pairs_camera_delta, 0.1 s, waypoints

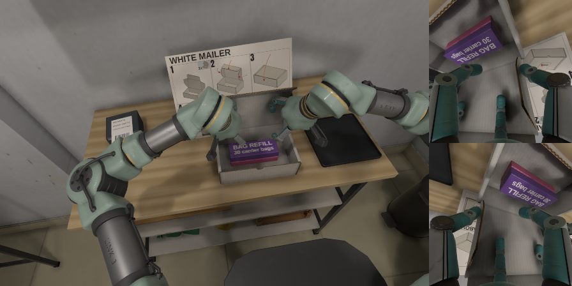R 199 -61 694, -17 15 97, -99 1 -17, 72, tips 0 -45 147, 38 22 147, -38 22 147. L 44 -42 697, 22 10 97, -95 23 19, 72, tips 0 45 147, 37 -22 147, -39 -22 146. Base. Camera 695, -8 -59 -80

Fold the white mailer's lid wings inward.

R: position x=-9 y=+2 z=-1 rotation rx=-2.3 ry=-2.9 rz=-3.3 grip=-3 thumb thumb_x=+0 thumb_y=+4 thumb_z=+0 index index_x=+1 index_y=+1 index_z=-1 middle middle_x=+1 middle_y=+0 middle_z=+0 | L: position x=+10 y=+0 z=-2 rotation rx=-1.7 ry=+3.6 rz=+3.3 grip=-2 thumb thumb_x=+0 thumb_y=-4 thumb_z=+0 index index_x=+0 index_y=+0 index_z=+0 middle middle_x=+2 middle_y=+0 middle_z=+0 | base forward=+0 left=-1 turn_left=+0.0
